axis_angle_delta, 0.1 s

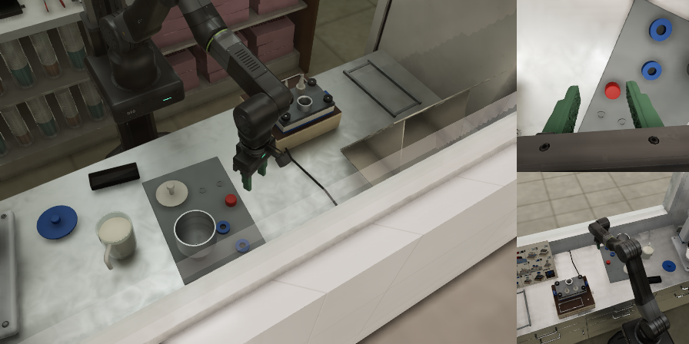R 709 79 168, 2 2 -100, 38 -93 -1, 50. Base. Camera 1285 -295 1099, -50 34 -80, 52 85 3

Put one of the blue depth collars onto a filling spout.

position: 4.3 -4.2 -3.0; rotation: -0.58 0.39 0.71 1.3
base: 0.0 0.0 0.0
